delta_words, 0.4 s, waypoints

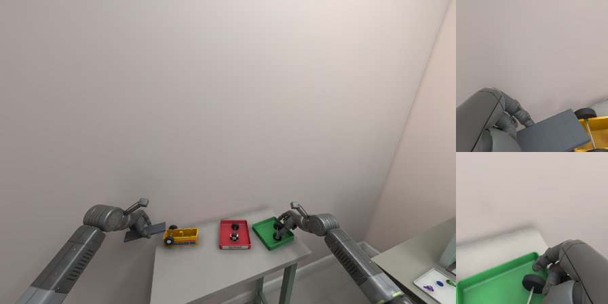R 241 539 566, -59 79 19, 31 0 95, 53, tips 15 1 125, 15 93 126, 6 44 74, -10 40 66, -21 39 59. L -321 498 497, 34 93 14, 37 0 -93, 25, tips 15 -20 124, 15 -75 126, 6 -45 62, -10 -43 56, -22 -41 51. Base. Camera 1393, 0 30 95, 100 -1 0

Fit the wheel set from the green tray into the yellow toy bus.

R down 10 tipaway 0 close 6t500504499i500496499m500500500r500500500l500501500 L right 0 tipaway 0 close 15t501487498i501513498m500500500r500500500l501501500
